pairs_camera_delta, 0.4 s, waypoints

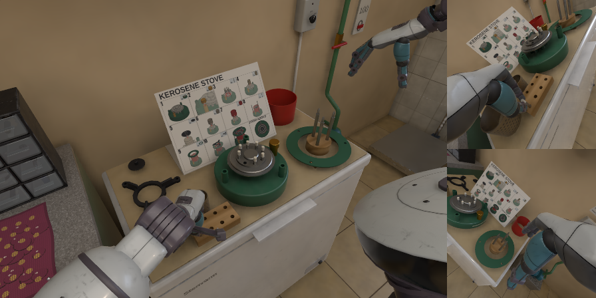R 461 -219 811, 6 75 66, -75 -40 53, 119, tips 21 -14 152, 30 130 154, 6 130 155. L -70 206 727, 5 69 73, -2 73 -69, 0, tips 21 -44 153, 25 -69 155, 9 -54 91. Camera 720, -5 -75 -66

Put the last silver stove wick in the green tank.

R: position x=+0 y=+0 z=+0 thumb thumb_x=+0 thumb_y=+0 thumb_z=+0 index index_x=+0 index_y=+0 index_z=+0 | L: position x=+0 y=-6 z=-6 grip=+1 thumb thumb_x=+1 thumb_y=-6 thumb_z=-1 index index_x=+1 index_y=+5 index_z=-1 middle middle_x=+0 middle_y=+1 middle_z=-7
